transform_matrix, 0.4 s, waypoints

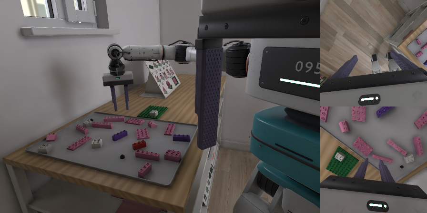R 327 -664 70, -4 -9 -100, 95 -31 -1, 42. L 428 104 264, 0 0 -100, 0 -100 0, 128. Base. Camera 582 201 386, -44 -83 -34, -88 48 -3
right matrix: 0.307 0.951 -0.038 0.327 0.947 -0.309 -0.086 -0.664 -0.094 -0.010 -0.996 0.070; gripper: 0.042
left matrix: 1.000 0.000 0.002 0.428 0.000 -1.000 0.000 0.104 0.002 0.000 -1.000 0.264; gripper: 0.128
base: 0.000 0.000 0.000

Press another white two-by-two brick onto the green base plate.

right matrix: -0.151 0.988 0.024 0.460 0.972 0.153 -0.181 -0.688 -0.182 -0.004 -0.983 0.063
left matrix: 1.000 0.000 0.001 0.428 0.000 -1.000 0.000 0.104 0.001 0.000 -1.000 0.263
